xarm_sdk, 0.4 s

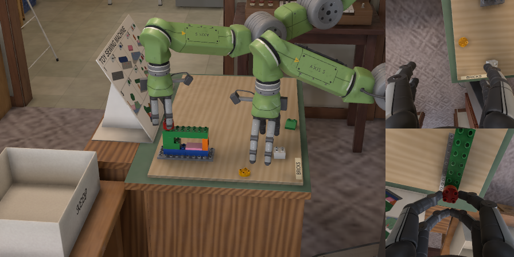R 684 -162 116, 0 0 -100, 13 99 1, 24, tips 19 -19 146, 18 22 146, -18 5 141, -18 -5 141. L 467 72 135, 0 0 -100, -51 -86 0, 126, tips 18 74 147, 18 -74 147, -18 -74 147, -18 74 147. Base. Camera 968 1285 891, -22 -85 -48, -97 26 -2
right.set_servo_cartesian([684.3, -162.1, 116.2, 179.7, 0.2, 172.3])
right.set_gripper_position(165)
right.move_thumb(19.3, -18.7, 146.4)
right.move_index(18.4, 21.8, 146.4)
right.move_middle(-18.4, 4.7, 140.6)
right.move_ring(-18.4, -5.0, 140.7)
left.set_servo_cartesian([467.1, 72.5, 135.4, 180.0, 0.0, -30.4])
left.set_gripper_position(850)
left.move_thumb(18.4, 74.0, 146.6)
left.move_index(18.4, -74.1, 146.5)
left.move_middle(-18.4, -74.1, 146.5)
left.move_ring(-18.4, 74.1, 146.5)
base.move(0.0, 0.0, 0.0)

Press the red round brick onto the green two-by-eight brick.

right.set_servo_cartesian([683.2, -162.5, 99.8, 179.7, 0.1, 172.4])
right.set_gripper_position(67)
right.move_thumb(18.5, 12.1, 130.6)
right.move_index(17.4, -22.3, 120.4)
right.move_middle(-18.4, -19.7, 124.5)
right.move_ring(-18.4, 18.3, 125.4)
left.set_servo_cartesian([467.3, 72.2, 135.4, 179.9, 0.0, -30.4])
